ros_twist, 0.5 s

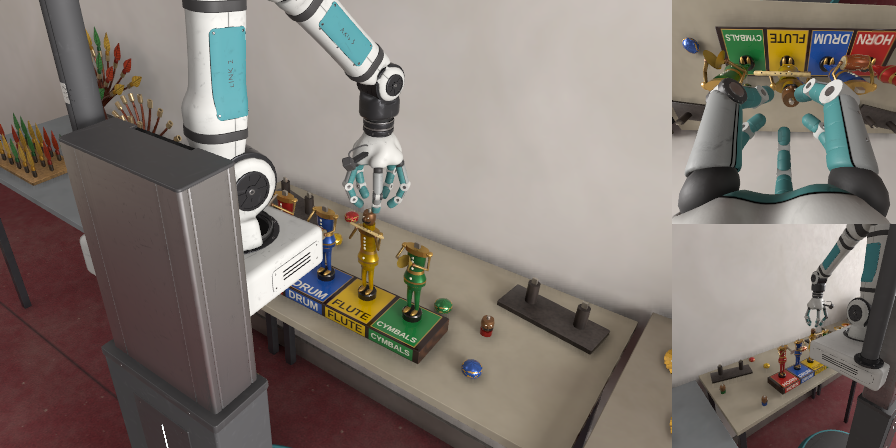R 372 -79 295, -1 0 -100, 81 59 0, 50, tips 0 -33 147, 32 -10 147, 19 27 147, -19 27 147, -32 -10 147. Base. Camera -527 -656 905, 68 51 -53, 60 -80 0

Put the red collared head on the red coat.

twist: {linear: {x: 0.071, y: -0.216, z: -0.012}, angular: {x: 0.00, y: -0.01, z: 0.32}}
gripper: {position: 0.050}
thumb: {thumb_x: 0.000, thumb_y: 0.000, thumb_z: 0.000}
index: {index_x: 0.000, index_y: 0.000, index_z: 0.000}
middle: {middle_x: 0.000, middle_y: 0.000, middle_z: 0.000}
ring: {ring_x: 0.000, ring_y: 0.000, ring_z: 0.000}
little: {little_x: 0.000, little_y: 0.000, little_z: 0.000}
cmd_vel: {linear: {x: 0.000, y: 0.000}, angular: {z: 0.000}}
